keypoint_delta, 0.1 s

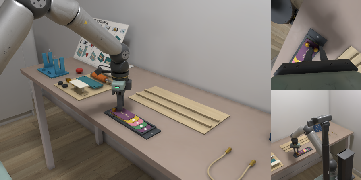R -61 480 892, 0 100 0, 12 0 99, 23. Base. Camera 1315, 0 42 91, 100 0 0

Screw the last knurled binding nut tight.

R500500500522500503478500497 B500500500
